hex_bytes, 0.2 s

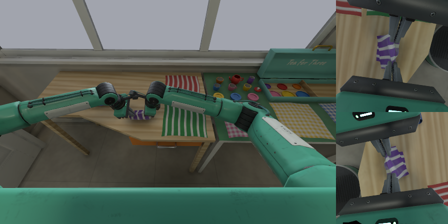R -115 569 439, -34 91 22, 0 -24 97, 3. L -192 578 435, 25 94 23, 0 24 -97, 4. Base. Head 0 52. Camera 1396, 0 79 61, 100 0 0

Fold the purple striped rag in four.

7E97638427628017C2FCD7F589F836895803825FDE800800800800800
